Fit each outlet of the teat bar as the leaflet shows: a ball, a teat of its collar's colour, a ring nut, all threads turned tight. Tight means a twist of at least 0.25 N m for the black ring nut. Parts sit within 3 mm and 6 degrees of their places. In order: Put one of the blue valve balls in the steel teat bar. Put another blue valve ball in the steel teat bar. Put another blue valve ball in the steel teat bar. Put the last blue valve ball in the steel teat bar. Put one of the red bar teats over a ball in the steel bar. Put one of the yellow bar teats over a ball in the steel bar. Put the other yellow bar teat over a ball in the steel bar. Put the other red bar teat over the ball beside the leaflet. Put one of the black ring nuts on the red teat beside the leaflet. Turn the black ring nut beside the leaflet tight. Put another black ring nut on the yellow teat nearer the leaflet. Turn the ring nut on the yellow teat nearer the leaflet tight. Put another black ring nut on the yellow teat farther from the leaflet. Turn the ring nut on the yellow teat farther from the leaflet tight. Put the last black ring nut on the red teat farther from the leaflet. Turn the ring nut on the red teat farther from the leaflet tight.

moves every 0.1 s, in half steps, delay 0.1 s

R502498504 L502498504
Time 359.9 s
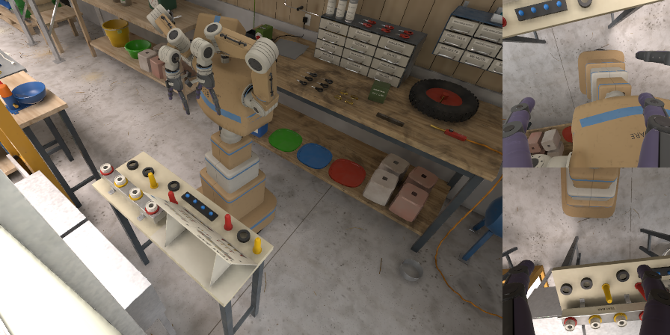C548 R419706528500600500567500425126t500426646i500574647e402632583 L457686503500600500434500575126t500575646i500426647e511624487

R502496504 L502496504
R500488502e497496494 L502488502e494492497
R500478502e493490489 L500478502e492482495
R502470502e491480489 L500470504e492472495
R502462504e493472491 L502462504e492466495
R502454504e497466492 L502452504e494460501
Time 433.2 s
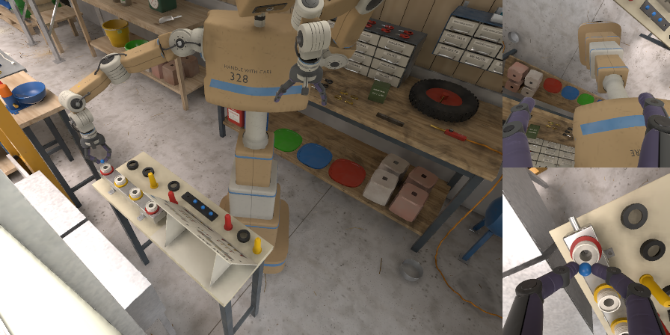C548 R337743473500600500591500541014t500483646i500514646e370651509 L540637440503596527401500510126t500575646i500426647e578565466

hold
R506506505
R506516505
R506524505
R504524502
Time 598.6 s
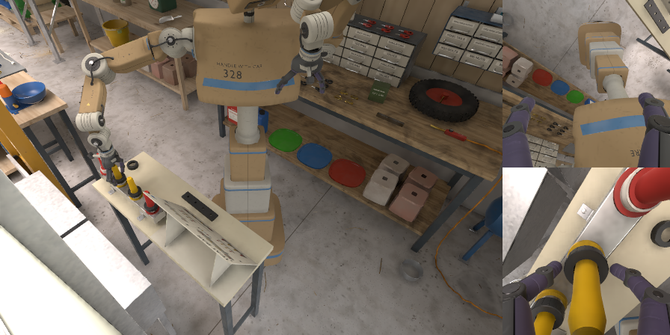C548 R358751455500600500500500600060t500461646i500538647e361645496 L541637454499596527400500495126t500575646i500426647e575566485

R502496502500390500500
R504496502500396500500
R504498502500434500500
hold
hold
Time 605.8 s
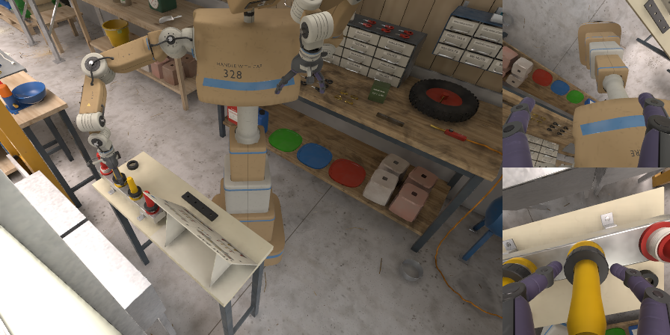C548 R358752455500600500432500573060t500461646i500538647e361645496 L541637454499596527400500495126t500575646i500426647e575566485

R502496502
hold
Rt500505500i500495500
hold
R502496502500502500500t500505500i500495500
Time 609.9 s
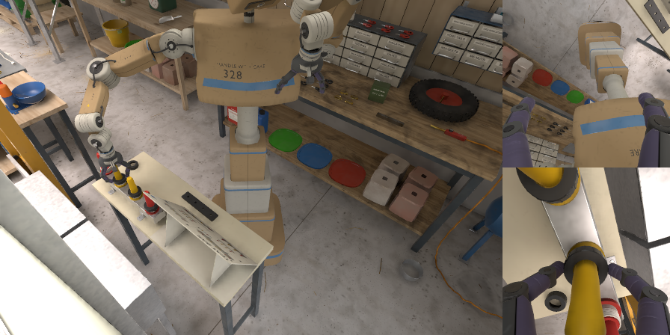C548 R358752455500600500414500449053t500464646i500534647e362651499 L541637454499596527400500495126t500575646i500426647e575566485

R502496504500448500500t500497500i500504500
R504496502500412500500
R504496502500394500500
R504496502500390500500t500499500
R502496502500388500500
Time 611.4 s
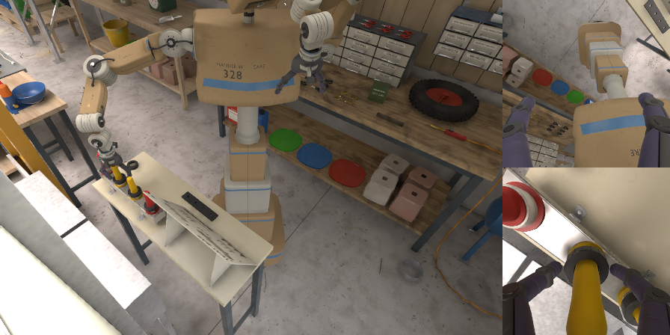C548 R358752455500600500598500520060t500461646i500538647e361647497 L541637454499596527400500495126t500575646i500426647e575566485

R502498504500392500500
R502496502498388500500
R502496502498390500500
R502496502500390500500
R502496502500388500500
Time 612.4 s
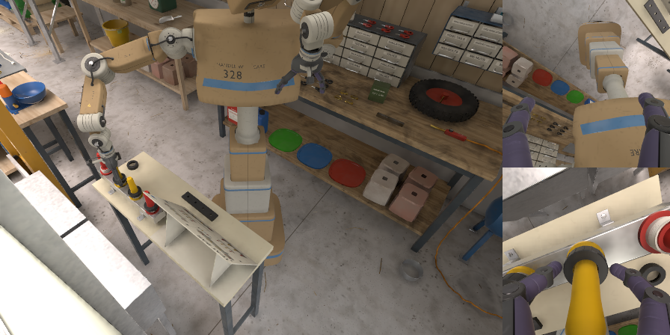C548 R358752455500600500440500580060t500461646i500538647e361644496 L541637454499596527400500495126t500575646i500426647e575566485

R504496500500476500500
R502496502
hold
Rt500505500i500495500
hold
Rt500505500i500495500
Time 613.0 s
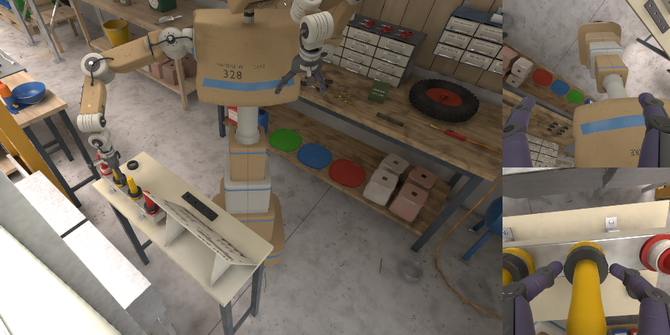C548 R358752455500600500432500573054t500464646i500535647e361644495 L541637454499596527400500495126t500575646i500426647e575566485

Rt500501500i500495500
R502498502500502500500t500506499i500492499
R502498502500508500500t500516496i500477494
R504496502500518500500t500526492i500465487
R502496502500552500500t500526492i500463486
R502496502500586502500t500526492
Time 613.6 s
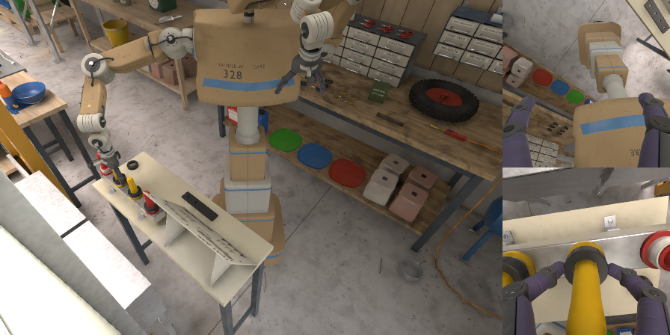C548 R358752455500600500437500578049t500467646i500532646e361645495 L541637454499596527400500495126t500575646i500426647e575566485

R502496502500602502500t500524493i500465488
R502496504500606500500t500523493i500466488
R502496504500610500500t500522494i500467489
R502496502500606500500i500468489
R502496502500608500500i500468490
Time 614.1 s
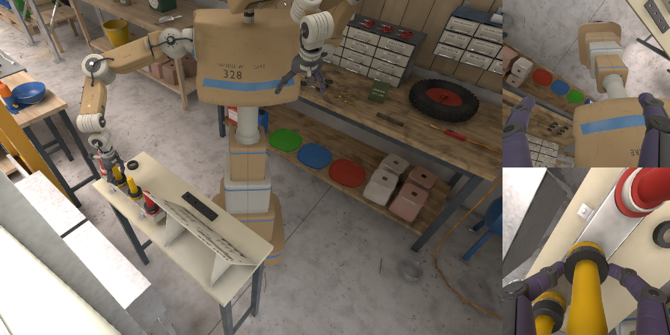C548 R358752455500600500531500595048t500467646i500532646e361646496 L541637454499596527400500495126t500575646i500426647e575566485

R502496502500606502500t500521494i500469490
R502496502500608502500
R502496502500606500500
R502496502500606500500
R502496502500606500500
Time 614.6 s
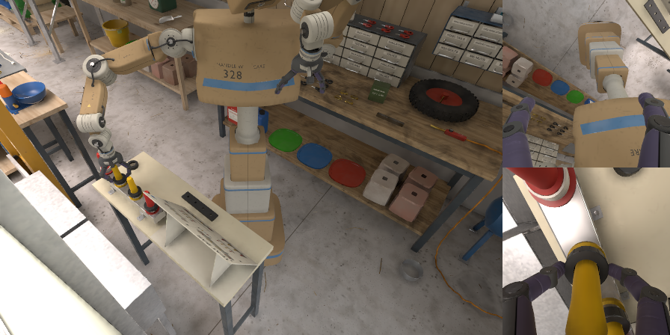C548 R358752455500600500596500527048t500467646i500533646e361647497 L541637454499596527400500495126t500575646i500426647e575566485

R502496502500606500500
R502496502500606500500
R502496502500608500500
R502496502500608502500
R502496502500608502500
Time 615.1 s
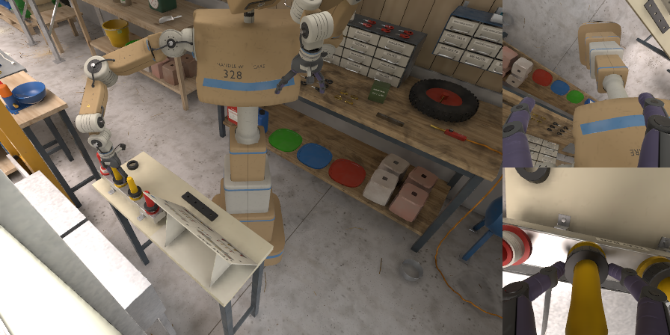C548 R358752455501600500582500443048t500467646i500533646e361649498 L541637454499596527400500495126t500575646i500426647e575566485

R502496502500606500500e502502498
R502496502500608500500
R502496502500606500500
R502496502500608500500
R502496502500608500500
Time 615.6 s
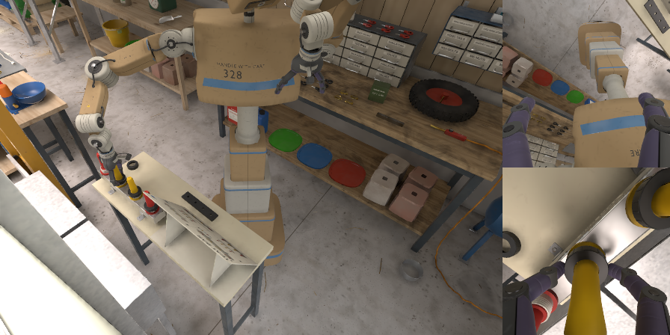C548 R358753455500600500487500401048t500467646i500532646e362650498 L541637454499596527400500495126t500575646i500426647e575566485

R502496502500608502500
R502496502500602502500
R502496502500580500500
R506494497498556500500
R504494500500530500500
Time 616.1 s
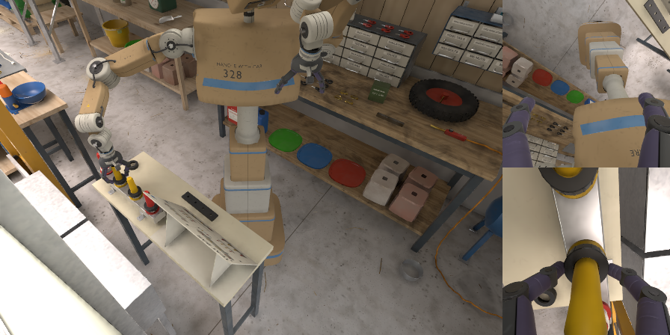C548 R358753456500600500420500440048t500467646i500532646e362651499 L541637454499596527400501495126t500575646i500426647e575566485

hold
hold
hold
Rt500511498i500483496
Rt500501500i500499500
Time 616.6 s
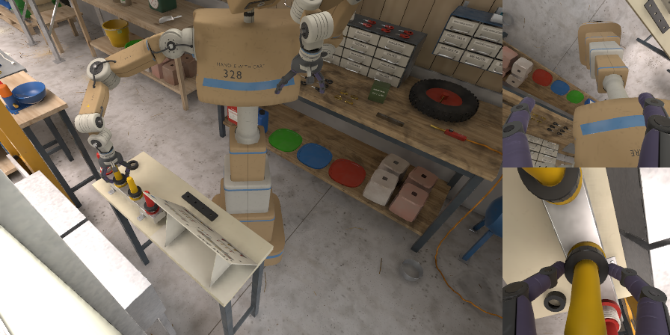C548 R358753455500600500414500449049t500467646i500533646e362652499 L541637454499596527400501495126t500575646i500426647e575566485

Rt500498500i500502500
R502494502500502500500t500496500i500504500
R502484504500486500500t500493500i500507500
R502468504500470500500
R502442504500456500500t500497500
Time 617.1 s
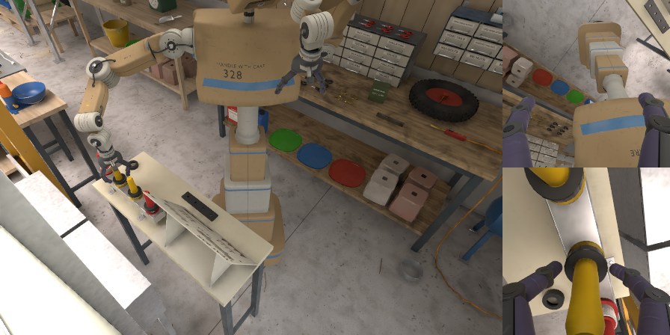C548 R358750455500600500419500441064t500459646i500540647e361649500 L541637454499596527400500495126t500575646i500426647e575566485

R504418502500446500500
R504408504500444500500
R501412506500444500500
R496432514500444500500
R489460525500444498500
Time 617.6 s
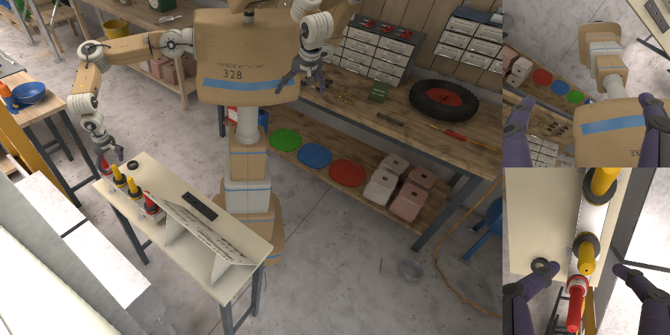C548 R358730456500600500455499411066t500459646i500541647e358637503 L542637454499596527400501495126t500575646i500426647e575566485

R477496546500444498500
R467526563500444500500
R468546575500444500500
R473556582500444500500
R485560583500444500500
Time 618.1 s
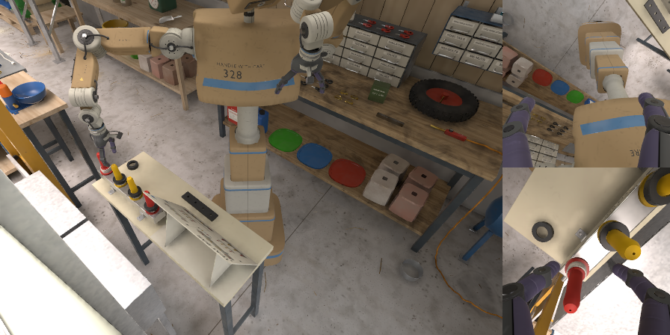C548 R350737472500600500510500401066t500459646i500541647e357624508 L541637454499596527400500495126t500575646i500426647e575566485

R499560584500442500500
R513560582498444500500
R523560579498444502500
R527564569500444502500
R522564555500444500500
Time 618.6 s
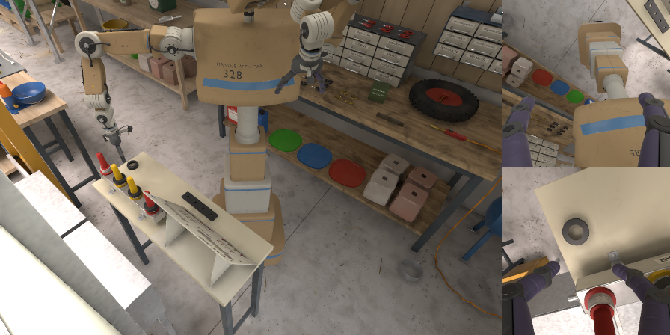C548 R352753491500600500555500417066t500459646i500541647e356628509 L541637454499596527400500495126t500575646i500426647e575566485

R514556536500444500500
R510548523498444500500
R505532511500456500500
R504520504500468502500
R504508502500482502500
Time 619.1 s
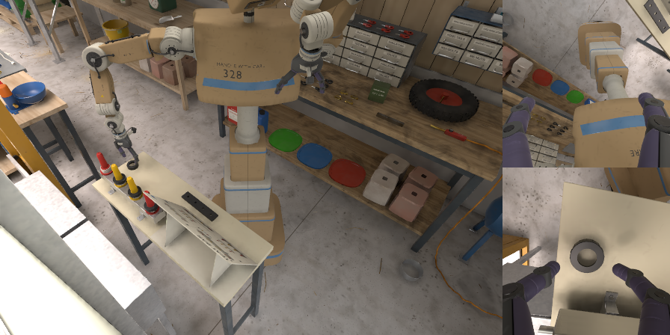C548 R354766498501600501587500450066t500459646i500541647e357640510 L541637454499596527400500495126t500575646i500426647e575566485

hold
R502496502
hold
R502498500
R502508500
R504520498
R502528498
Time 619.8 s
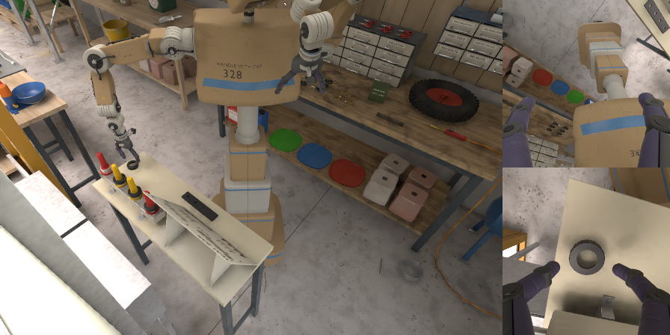C548 R355769498500600501589500455066t500459646i500541647e358644511 L541637454499596527400500495126t500575646i500426647e575566485

R502530500
R502524502
R502514502
hold
R502498502
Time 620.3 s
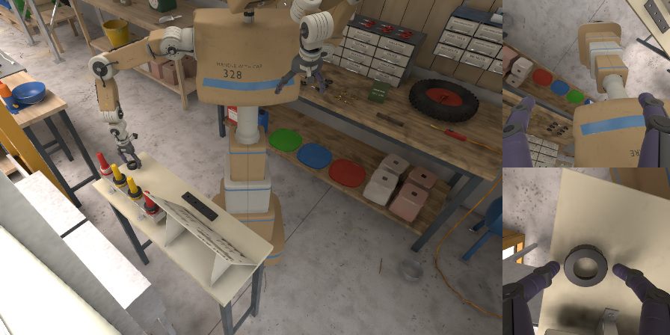C548 R355775498500600501589500455066t500459646i500541647e360650511 L541637454499596527400500495126t500575646i500426647e575566485

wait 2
Rt500505500i500490500
hold
R502496502498500500500t500505500i500495500
Rt500505500i500496500
Ri500493499
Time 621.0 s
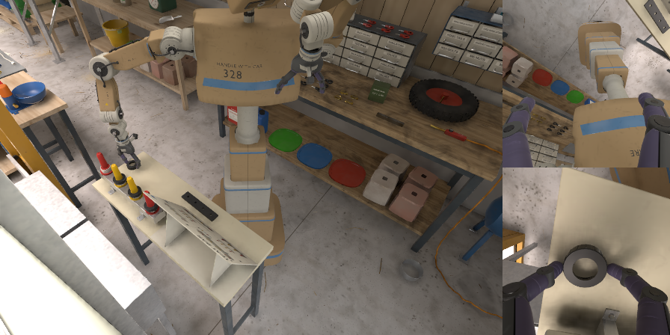C548 R355775498500600500589500455054t500463646i500534647e360650511 L541637454499596527400500495126t500575646i500426647e575566485

R502494502500496500500t500513497i500478494
R502482502500476500500t500522494i500466488
R502464500500454500500i500468489
R500432500500434500500t500520495i500471491
R498406498500424500500t500518496i500474493
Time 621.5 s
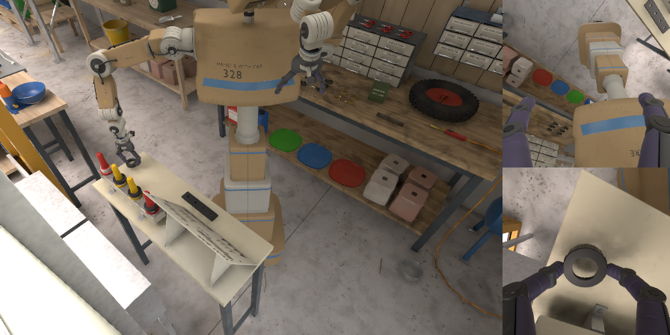C548 R355770498500600500597500477049t500465646i500531646e359647511 L541637454499596527400501495126t500575646i500426647e575566485

R496392496500420500500t500516496i500476493
R495386491500418500500t500515497i500477494
R490382485500418498500i500478495e504396500
R484386478500418498500t500514497i500479495e512402501
R473394467500418500500
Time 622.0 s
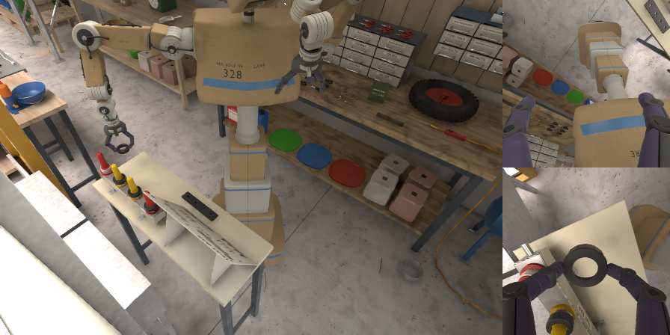C548 R352738493500600500583500556049t500465646i500532646e358614509 L541637454499596527400501495126t500575646i500426647e575566484

R467408454500420500500t500513497i500480495
R455428437500418498500
R449454430500418498500
R455480437500418500500i500481495
R463496450500420500500
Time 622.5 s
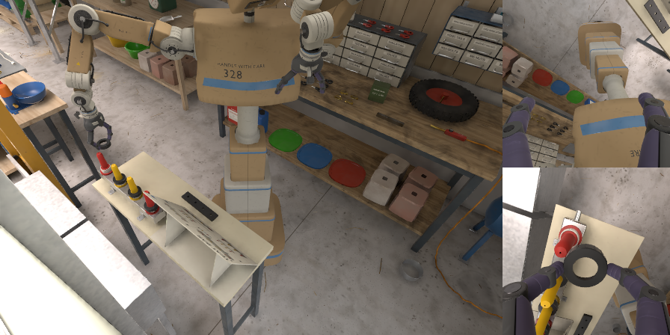C548 R340723477500600500523500597050t500465646i500532646e360606504 L541637454499596527400500495126t500575646i500426647e575566485

R477506469500434500500
R491510487498454502500
R498506498498474502500
hold
hold
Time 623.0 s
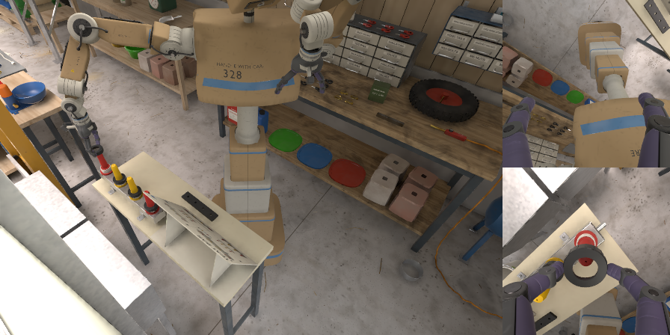C548 R337725473500600500486500599050t500465646i500532646e360610501 L541637454499596527400500495126t500575646i500426647e575566485

hold
R506506503
R508520505
R506540505
R504556502
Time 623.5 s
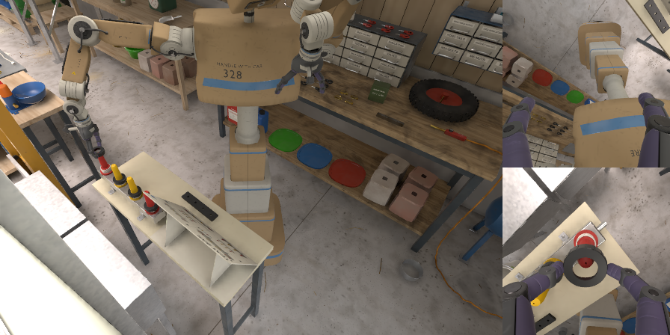C548 R337729473500600500486500599050t500465646i500532646e359612501 L541637454499596527400500495126t500575646i500426647e575566485

R502564502
R500558502
R500548504500500502500
R503538508
R507530507
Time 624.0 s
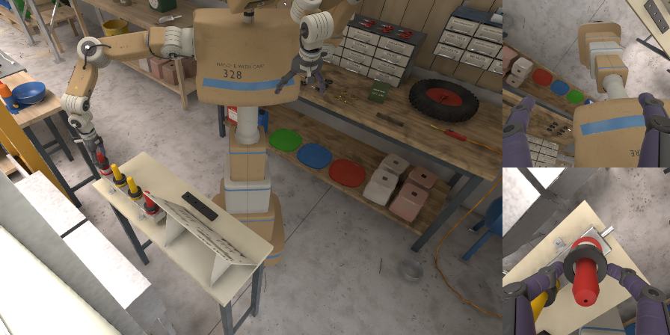C548 R337746473500600500486500599050t500465646i500532646e357639509 L541637454499596527400500495126t500575646i500426647e575566485

R506522503
R506514501
R504508500
hold
hold
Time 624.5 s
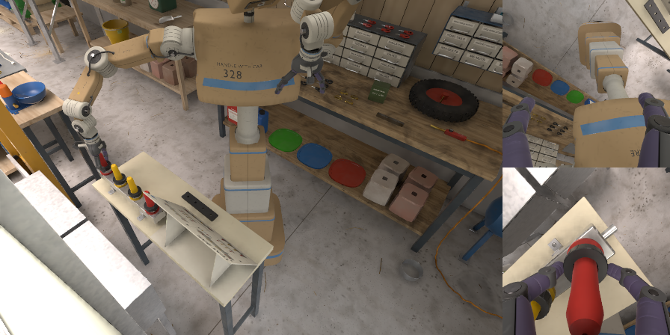C548 R338750473500600500486500599049t500466645i500532646e359645510 L542637454499596527400500495126t500575646i500426647e575566485

hold
hold
R502498502500546500500
R500496502500592500500
R500496502498610500500e507526511
R500498504498610502500
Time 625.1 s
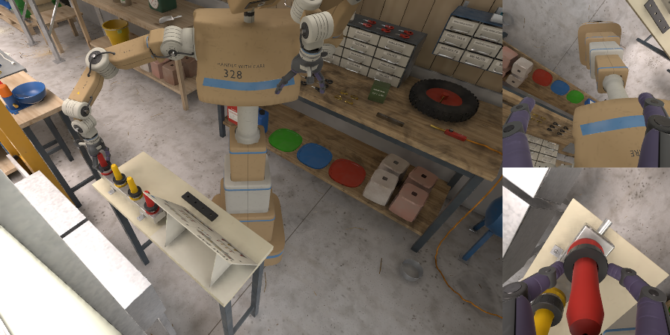C548 R337750473500600501519499598049t500466645i500532646e359647510 L542637454499596527400500495126t500575646i500426647e575566485

R500496504500612502500
R500496504500612500500i500479495
R500496504500614500500
R500496504500616500500
R502498504500614502500
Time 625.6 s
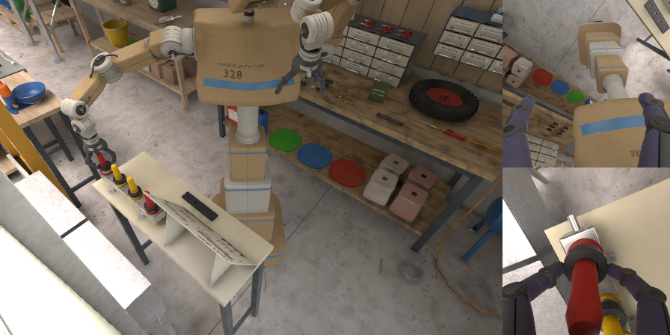C548 R337750472501600500597500526049t500466645i500532646e361655513 L541637454499596527400500495126t500575646i500426647e575566485

R501496506500612502500
R501496506500612500500
R503498506502612500500
R503496506502612500500e505510494
R505496507500612500500e498500496
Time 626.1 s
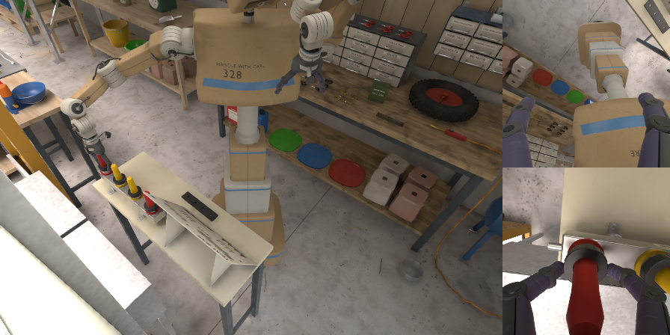C548 R337750472500600500572500430049t500465645i500532646e363659513 L541637454499596527400501495126t500575646i500426647e575566485

R505496507500614500500
R505496507500614500500e500502496
R506498505500614500500e499498494
R506496505500612500500e499498494
R508496503500612500500e500502496
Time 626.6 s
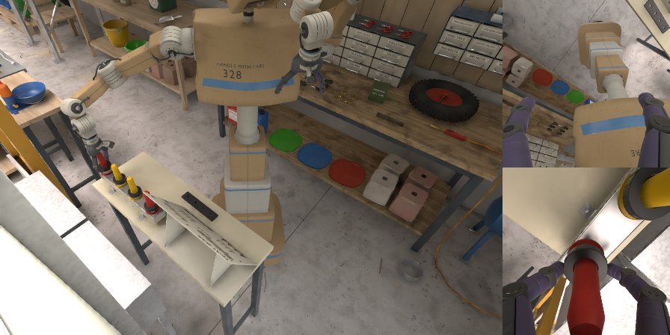C548 R336751473500600500477500403050t500466645i500532646e363659514 L541637454499596527400500495126t500575646i500426647e575566485

R508498503500614500500e502504496
R506496503500614500500e501502494
R506496503498612500500e499500494
R506496501498612500500
R506496501498604500500
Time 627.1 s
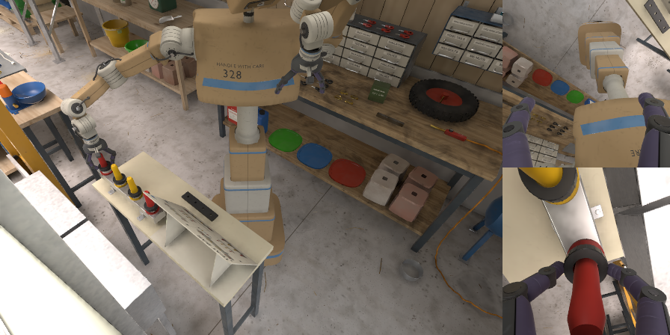C548 R337751473500600500408500461050t500466645i500532646e363660514 L541637454499596527400500495126t500575646i500426647e575566485

R506496501500566500500
R504496498500526500500
R504496498
hold
Rt500509499i500484497
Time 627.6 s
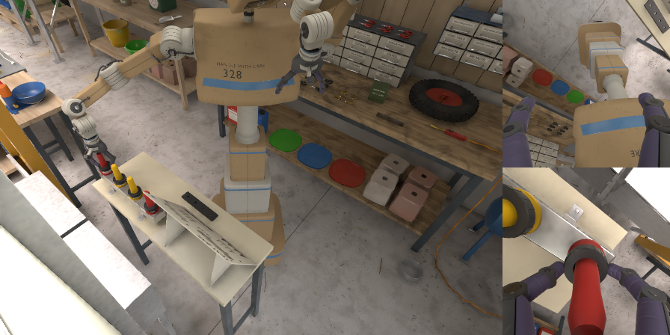C548 R337751473500600501400500509051t500466646i500533647e365662514 L541637454499596527400500495126t500575646i500426647e575566485

Rt500503499i500494499
Rt500499500i500501500
R504498500498494500500t500497500i500503500
R502498500498482500500t500495500i500503500
R502496502500446500500t500497500i500502500
R502494502500410500500
R502494502500392500500i500502500
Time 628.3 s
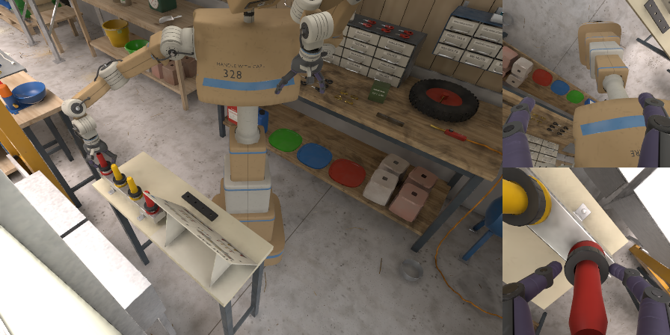C548 R337751473500600500402500481059t500461645i500537647e364661513 L541637454499596527400501495126t500575646i500426647e575566485

R502496502500392500500
R502496504500392500500
R504496504500388500500
R504494502498390500500
R504494502498390498500
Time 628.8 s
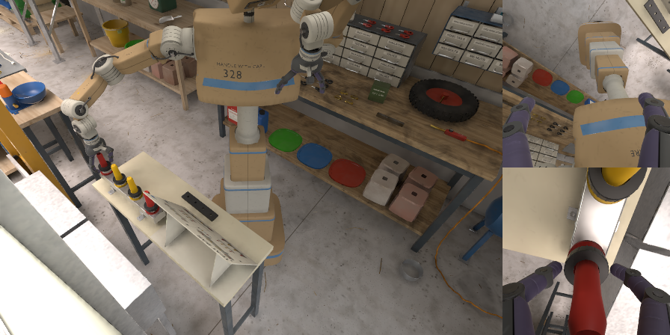C548 R337751472500600500475500403060t500461645i500538647e361653513 L541637454499596527400500495126t500575646i500426647e575566485

R502496504500390500500
R502496502500390500500
R504496502500388500500
R504494502500388500500
R504494504500390500500
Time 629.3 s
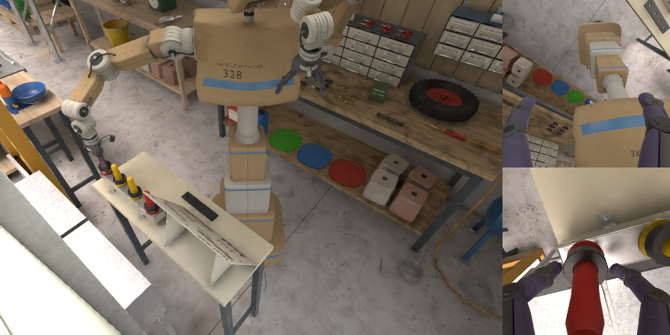C548 R337751472500600500562500422060t500461645i500538647e359649510 L541637454499596527400500495126t500575646i500426647e575566485

R502494504500388500500
R502496504500390500500
R504496502498390500500
R504496502498390500500
R504496502500388500500
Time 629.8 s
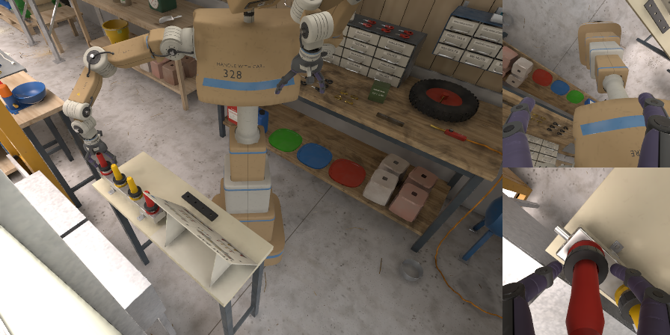C548 R337751473500600500599500513060t500461645i500538647e358644508 L541637454499596527400500495126t500575646i500426647e575566485

R502496502500390500500
R504496504500390500500
R504494504500386500500
R502494502498388500500
R502496502498388500500
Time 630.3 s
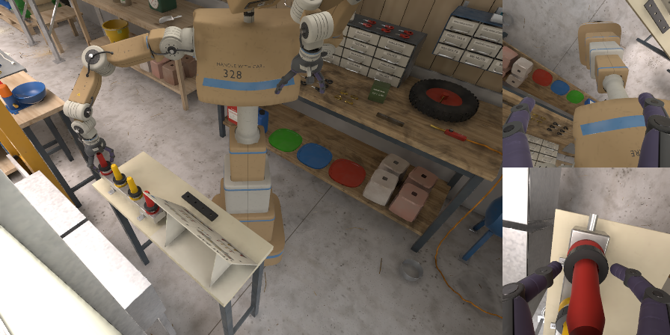C548 R337751472501600500530500595060t500461645i500538647e358642506 L541637454499596527400500495126t500575646i500426647e575566485

R504496504500396502500
R504496502500434502500
R502496504500478500500
hold
hold
